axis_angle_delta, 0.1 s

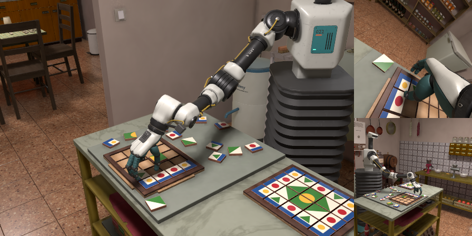R 518 -657 76, 0 0 -100, 60 -80 0, 61, tips 15 9 125, 24 84 126, 6 85 125, -10 40 64, -21 39 58. Base. Camera 1475 -466 751, -89 -8 -45, -7 100 -3

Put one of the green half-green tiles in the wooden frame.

position: -2.6 -2.1 0.4; rotation: 0.02 0.01 -1.00 5.9; gripper: 6.1; thumb: 0.0 0.0 0.0; index: 0.0 0.0 0.0; middle: 0.0 0.0 0.0; ring: 0.0 0.0 0.2; little: 0.0 0.0 0.1
